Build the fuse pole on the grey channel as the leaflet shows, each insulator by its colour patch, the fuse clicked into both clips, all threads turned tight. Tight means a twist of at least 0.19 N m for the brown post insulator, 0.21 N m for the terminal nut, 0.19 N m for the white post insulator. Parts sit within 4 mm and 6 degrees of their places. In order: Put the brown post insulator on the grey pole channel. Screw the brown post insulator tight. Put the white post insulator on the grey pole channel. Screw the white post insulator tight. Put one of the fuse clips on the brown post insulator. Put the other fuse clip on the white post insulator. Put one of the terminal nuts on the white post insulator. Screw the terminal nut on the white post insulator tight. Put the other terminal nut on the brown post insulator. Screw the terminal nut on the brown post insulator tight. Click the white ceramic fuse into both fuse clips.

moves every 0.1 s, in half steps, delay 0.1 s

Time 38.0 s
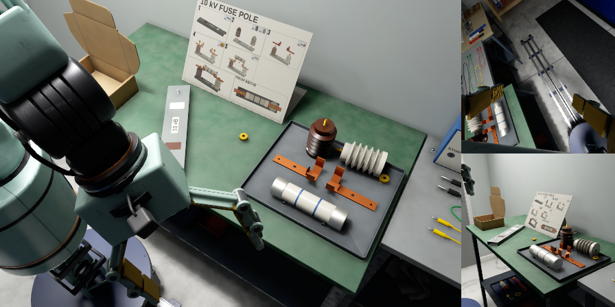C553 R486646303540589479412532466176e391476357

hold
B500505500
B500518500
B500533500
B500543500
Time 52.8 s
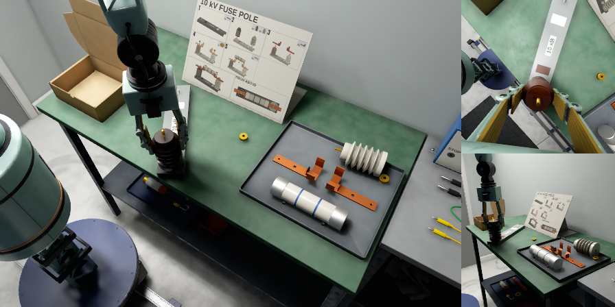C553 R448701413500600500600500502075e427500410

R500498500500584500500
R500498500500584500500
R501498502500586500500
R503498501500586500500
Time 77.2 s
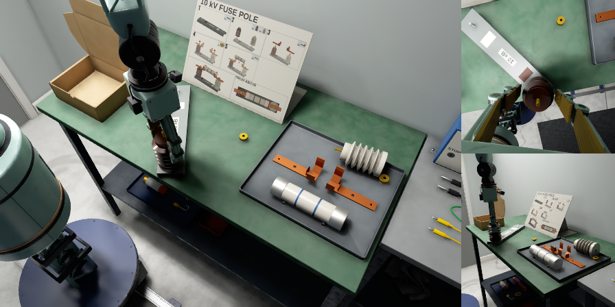C553 R448700413500600500560500420096e427500410

R518412500498490496500
R543416501497480495500
R578438504495464489500
R600464504491454487500
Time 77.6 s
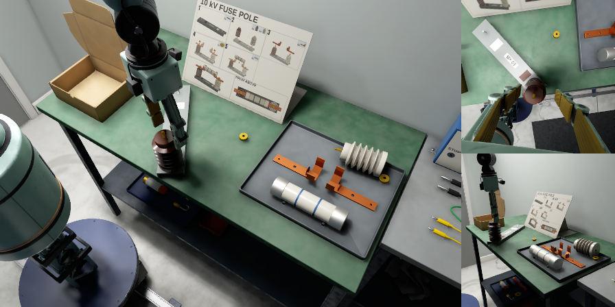C553 R456684413504600499571496429096e411489407

R615488507489448483500
R620496507488446481500
R618500504490448480500
R622502506490448480500
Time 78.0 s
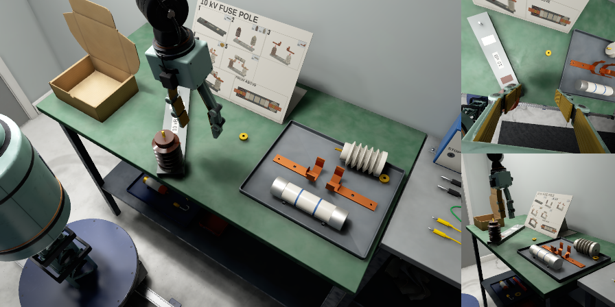C553 R479682415516599495590484461096e416492409

R621506505488448481500
R621504505487448482503
R623504504483450484500
R624502503481450485500
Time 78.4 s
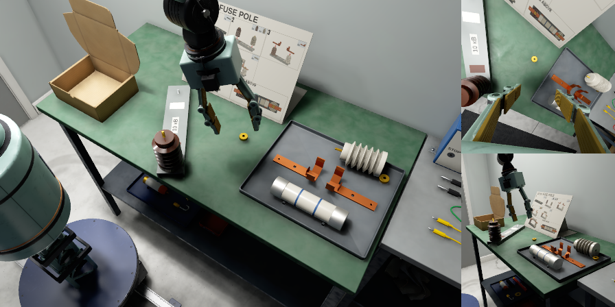C553 R503684415527596494596473498099e426499410

R623502504478450487500
R623502504475450486500
R626502506471452486500
R623502506469454487500
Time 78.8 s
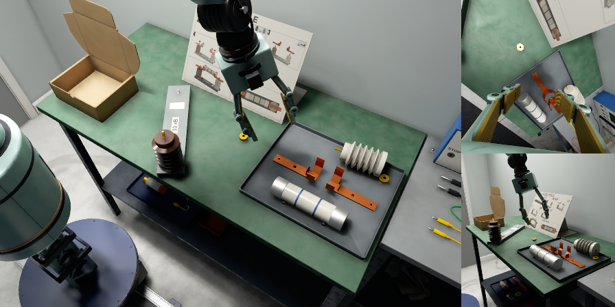C553 R527686416535593489589470536099e436507413

R625500505464454487500
R622502506462456487500
R617504506462458486500
R613506506462460486500
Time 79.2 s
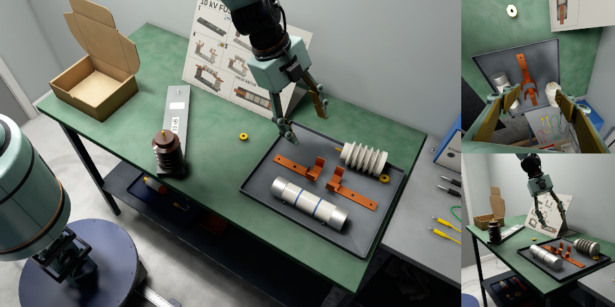C553 R551687417545587480570479568099e446518419

R606508503462464486500
R603512505464468487500
R593518503469472487500
R583522501473476487500
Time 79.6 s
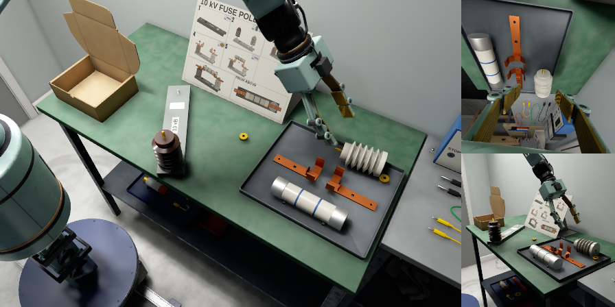C553 R571690417555579472552495585099e455530424

R564526497483482488500
R543526496491490491500
R521518496497494495500
hold
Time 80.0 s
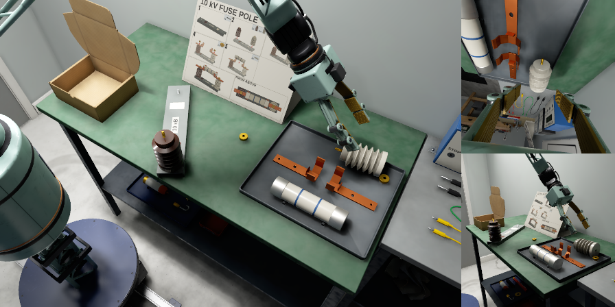C553 R581695416560574470544500590099e461537425

hold
R500502500
hold
hold
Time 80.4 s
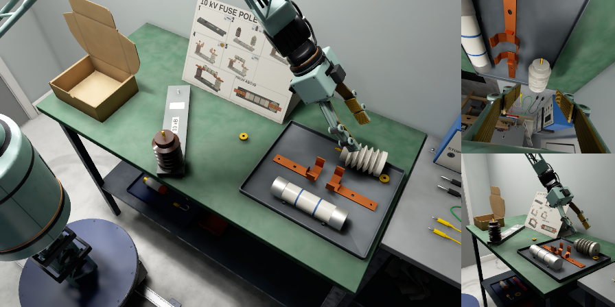C553 R581695416561573471544500590099e461538425

hold
R502500499
hold
hold
hold
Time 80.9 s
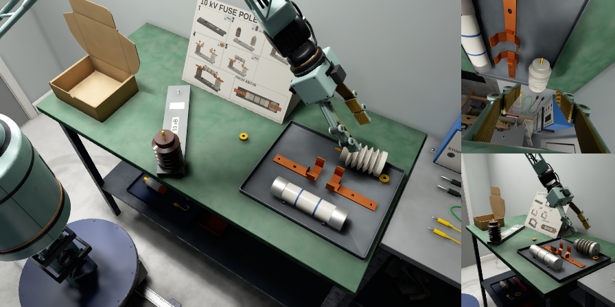C553 R581695416561573471544500590099e461538424

R513520494
R528542488
R531560487
R526560489499498498500
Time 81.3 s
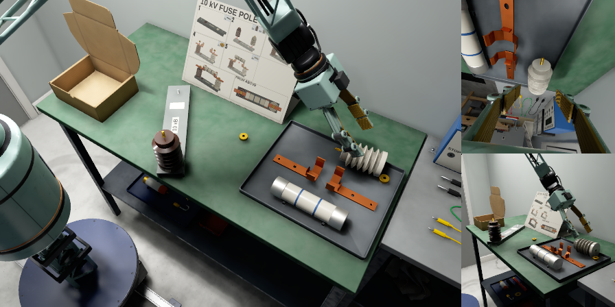C553 R585702414561574470544500590099e466544424

R522560491
R524562490
R520552490
R513538494
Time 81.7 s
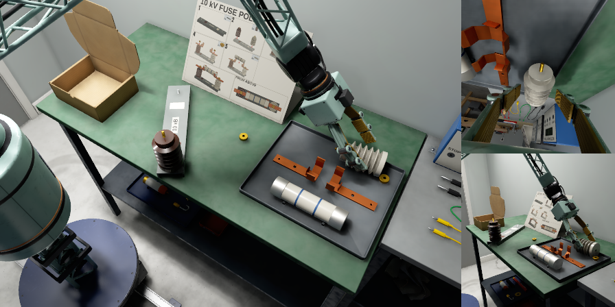C553 R590714412561573470543500590099e473555423

R507520496
R502508499
hold
hold
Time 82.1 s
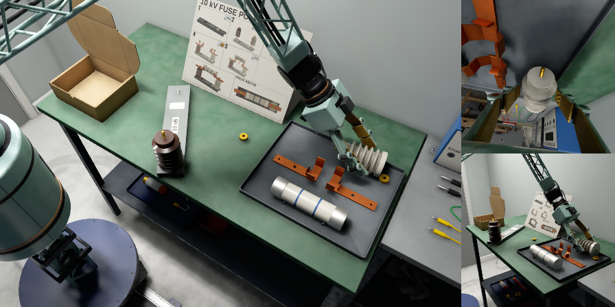C553 R591717412562573471543500590099e474558423

hold
hold
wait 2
R498500501
R495500503500502500461
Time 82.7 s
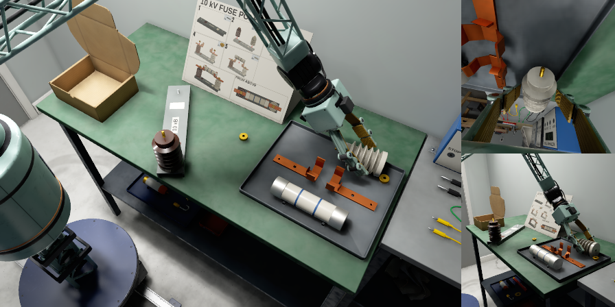C553 R590717412562573471543500590099e474557423

hold
hold
R499500498
hold
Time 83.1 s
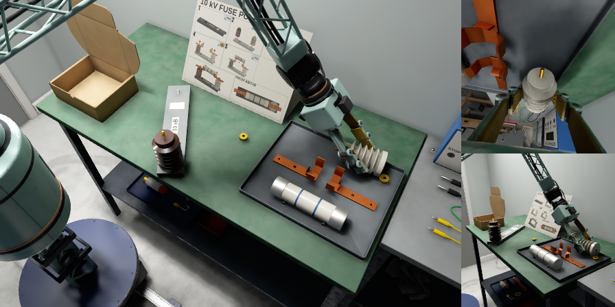C553 R590717412562573470544500590077e474557423

hold
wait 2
R493472504497498504500
R481444512494494505500
R451430527485486510500
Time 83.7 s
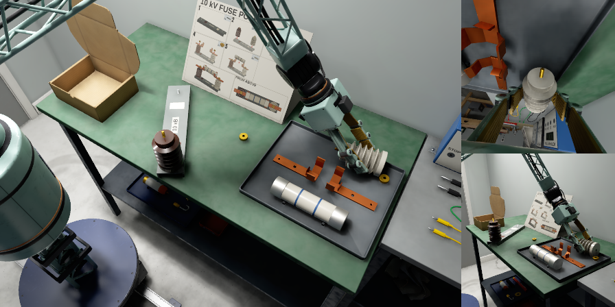C553 R589715412561573470543502590077e471553424

R419438543475480517500
R402458554468476521500
R397468558465474524500
R399480557466472526500
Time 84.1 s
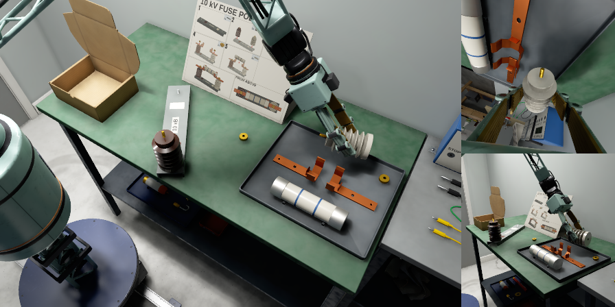C553 R572704421557575466527522594077e461541433

R396486556466472526500
R396484556467472528500
R395488554465470529500
R396488556466470530500
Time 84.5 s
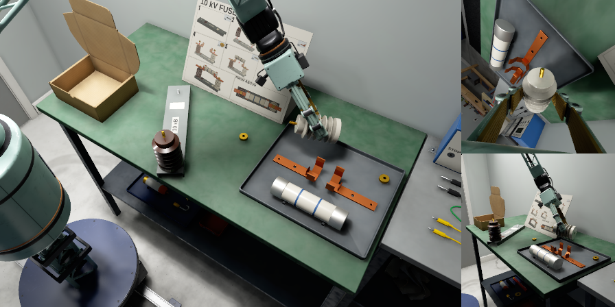C553 R552702433551576460500547588077e453535445

R396488556468470529500
R396488556469470531500
R396490556470468530500
R396488556470468530500
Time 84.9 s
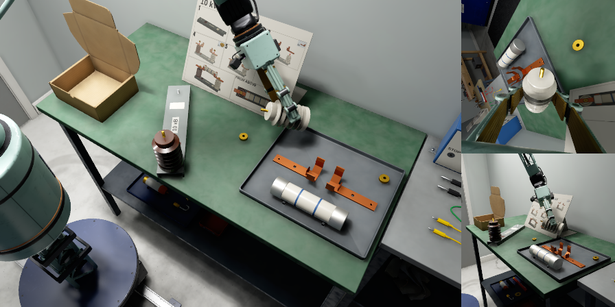C553 R530701444544576453470562572077e443532458

R394486557470468533500
R396488556470470533500
R396490556470470533500
R396490556470468535500
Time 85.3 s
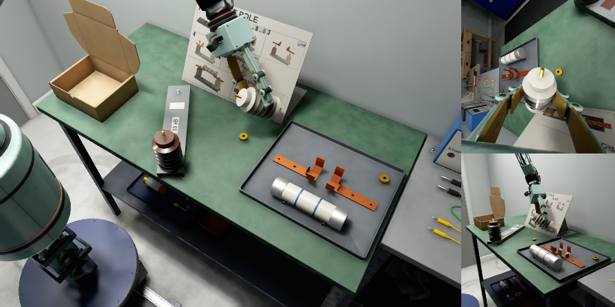C553 R509699456539575447441565548077e433530471

R396488556473468536500
R395488554473468536500
R395490554473468536500
R396490556473468536500
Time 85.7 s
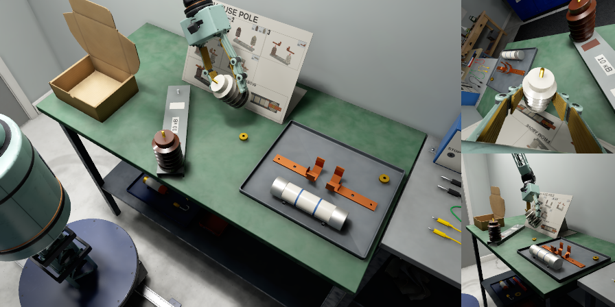C553 R488698468534573441418554520077e421529483

R398490555476470537500
R402492554478472536500
R404494550478472536500
R410498547479474535500
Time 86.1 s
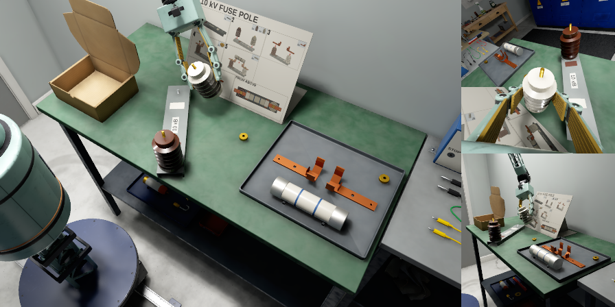C553 R467697479530571436406532492077e410530495

R413500545481476534500
R420504542484478530500
R430510539487480527500
R451520527492486520500
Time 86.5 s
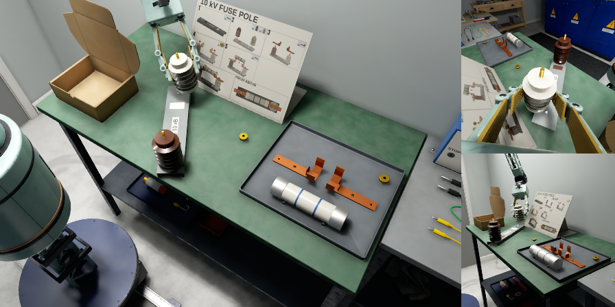C553 R450698488526569432404508472077e401534504

R471526514495494512500
R489518505
hold
hold
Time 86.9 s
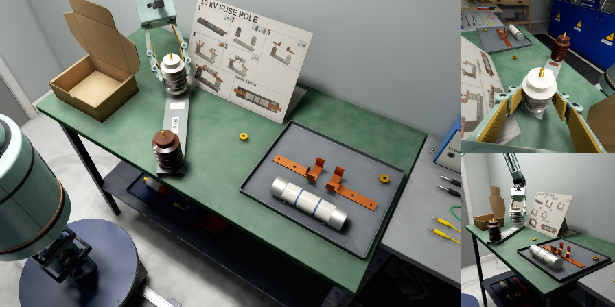C553 R445703492524568431405500468077e400538507

hold
hold
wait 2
R499500498
R501504497499498498500
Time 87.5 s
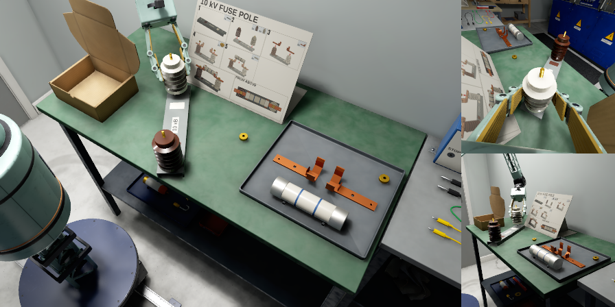C553 R445703491524569431405500468077e400537507

R503506496
R502506499
R502506499500500500500
R500508500
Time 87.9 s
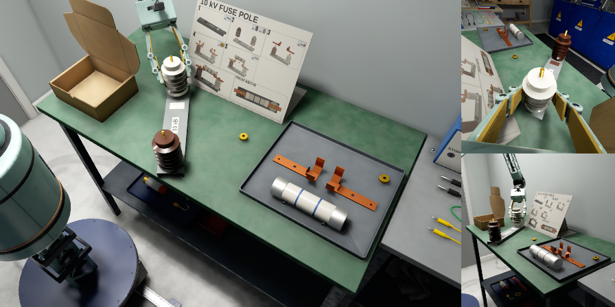C553 R446705491525568431406501467077e401539508

R500508500
R498510501
R498510501
R498508501
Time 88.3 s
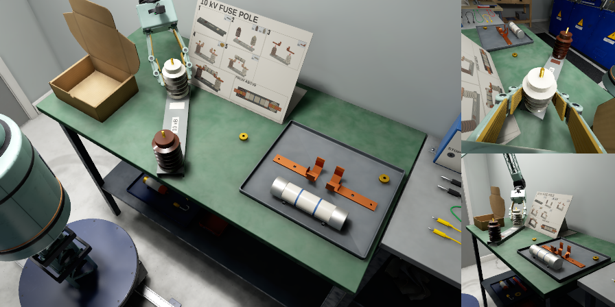C553 R446708491525569432406501467077e401541509

hold
hold
R499508498502500499513
hold
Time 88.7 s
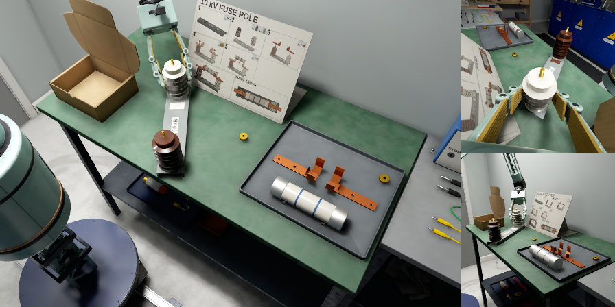C553 R446708491525568431406501467077e401541510

hold
hold
R500498500505502506500
R499496498513504513500
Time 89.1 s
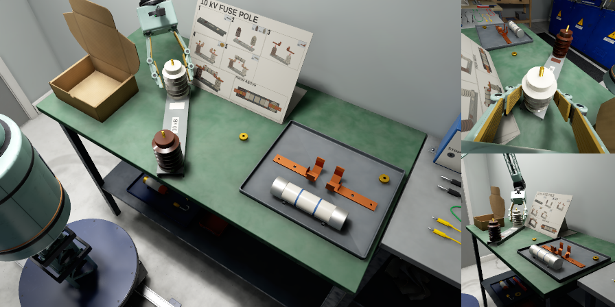C553 R446709490525569432406501467090e402541509

R501492497523508520500
R501490497529508523500
R501488497534508523500
R500488496536508522500
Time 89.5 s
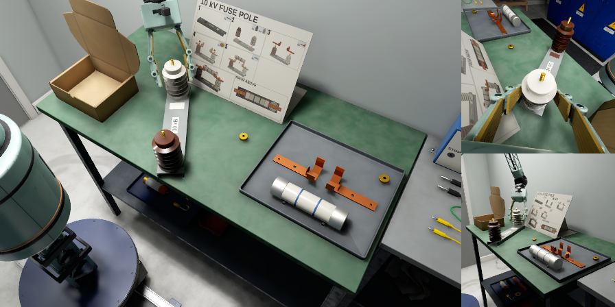C553 R446707490512581443405494470090e407530496

R501486497539506521500
R504486498540504518500
R503484496541504515500
R503484496541502511500
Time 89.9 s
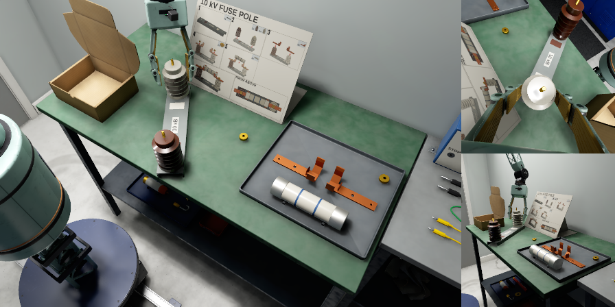C553 R446705489500594466405489471090e412518478

R503484496540500505500
R503484496537500502500
R503486496530498498500
R504488496522498496500
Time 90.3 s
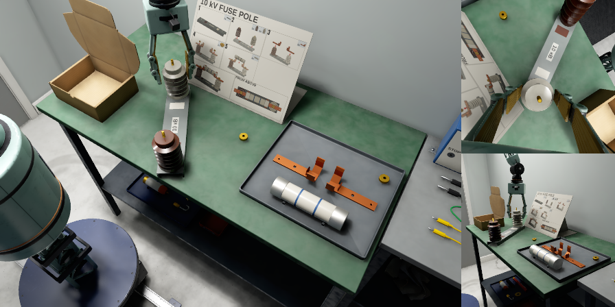C553 R446702489498600491405495469090e413509464

R501490497514480497500
R501496497506448499500
R501502502503424501500
R500500500500416500500
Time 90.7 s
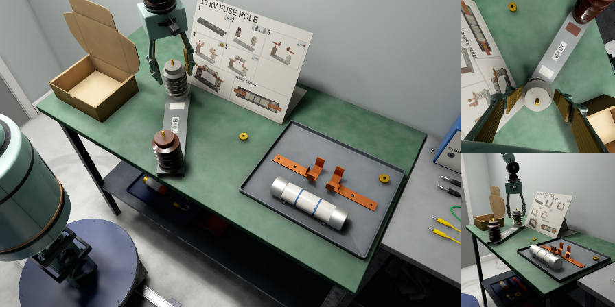C553 R447701488500600500416500446090e413506460

R500498500500414500500
R500500500500416500500
R500500500500416500500
R500500500500416500500
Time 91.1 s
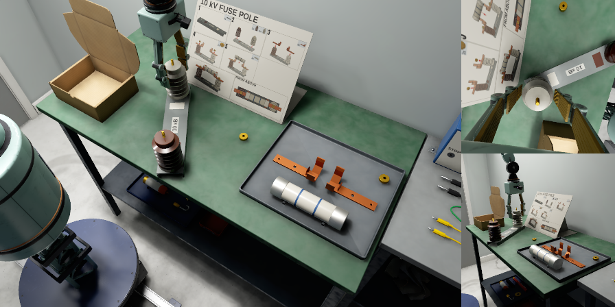C553 R446700488500600500462500407090e412506460

R500500500498416501500
R500500500498416501500
R500500500500416500500
R500500500500434500500
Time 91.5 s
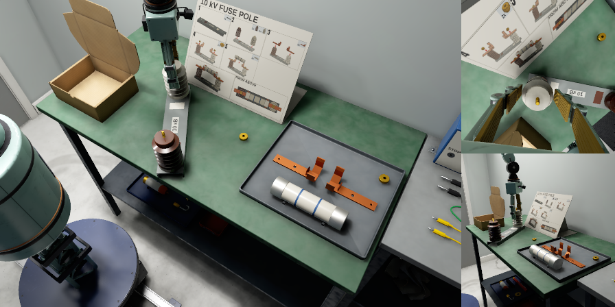C553 R446700488500600499523499403090e412506460

R500500500500468500500
R501500502500492500500
R500500500
R500500500500502500483
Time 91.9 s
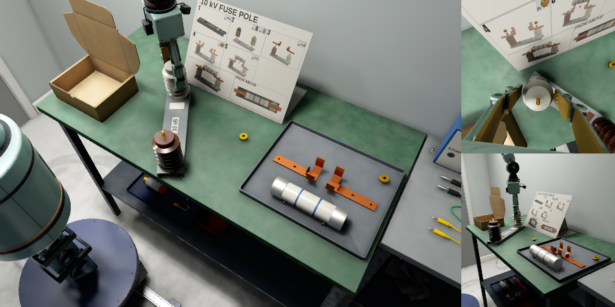C553 R446700488500600499544499410090e412506460

hold
R500500500500500500500
hold
hold
hold
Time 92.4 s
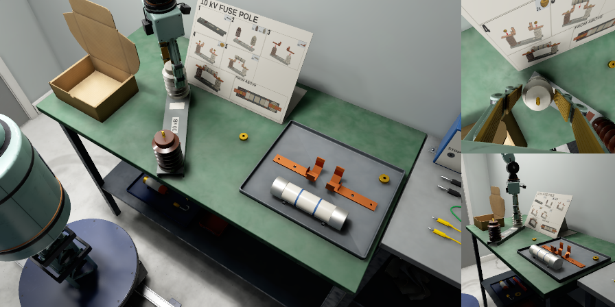C553 R446700488500600500544499410090e412506460

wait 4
R500500500500500500495
hold
hold
R502500499500534500500
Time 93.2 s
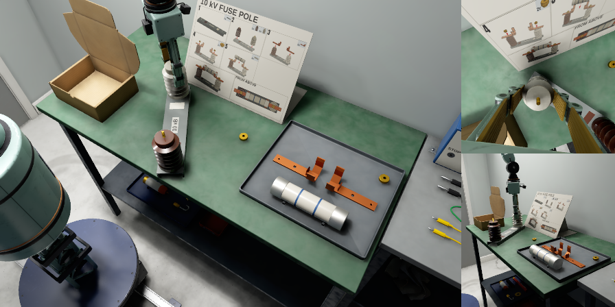C553 R446700488500600500544499410077e412506460

R502500499500568500500
R500500500500584500500
R499500498502584499500
R499500498502586499500
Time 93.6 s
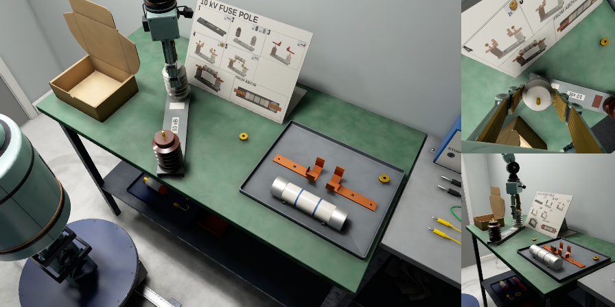C553 R446700488500600499499499400077e412506460

R499500498500586500500
R501500497501586502500
R501500497503586501500
R501500497500584500500
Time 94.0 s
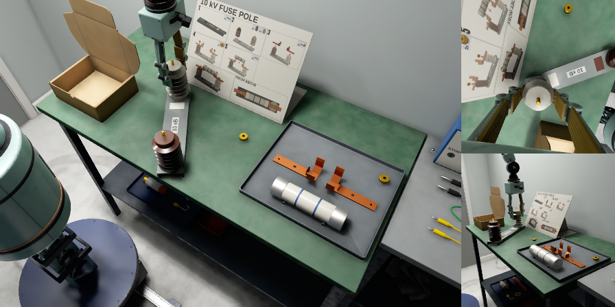C553 R446700488499600500441499419077e413507460

R498500496499584498500
R498500496499584498500
R498500496500584500500
R498500496500586500500
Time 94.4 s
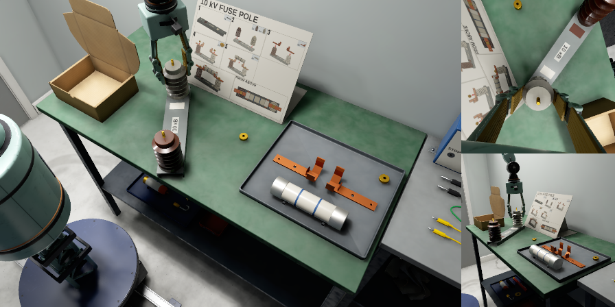C553 R447700488500600500405499467077e413507460

R498500496499586498500
R498500496499586498500
R498500496499584498500
R498500496499584498500
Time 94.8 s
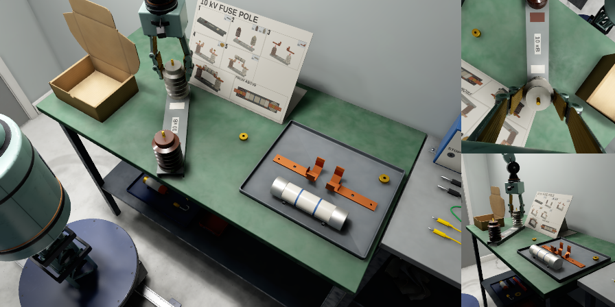C553 R447700488500600500404500529077e413507460

R498500496497586499500
R496500497500586500500
R496500497500584500500
R496502497500584500500
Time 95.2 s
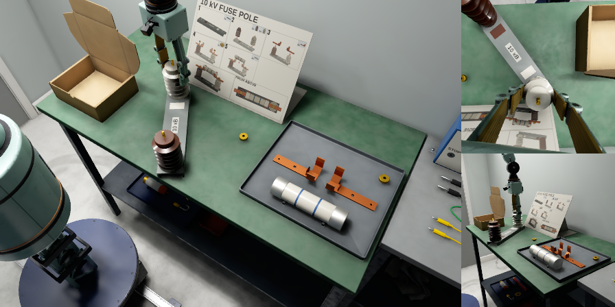C553 R447700488501600501438500579077e412506460

R496502497499584503500
R496502497499586503500
R497502499498586501500
R497502499500584500500
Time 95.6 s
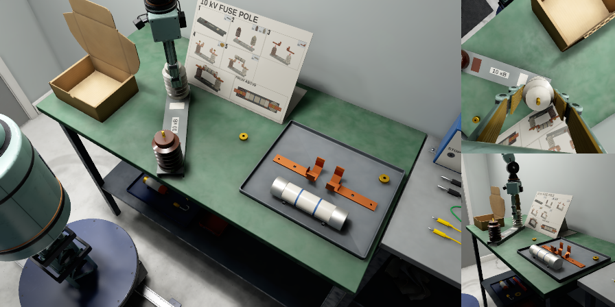C553 R447700488500600500495500600077e413507460

R497502499500584500500
R497502499500584500500
R497502499501584502500
R497502499501586502500
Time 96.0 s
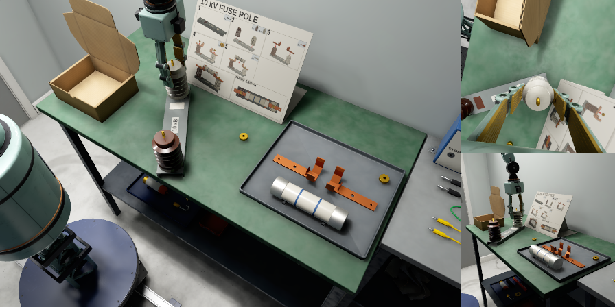C553 R447701488501600500553500585077e412506460

R499502498501586502500
R497502499500584500500
R499502498500584500500
R497502499500584500500
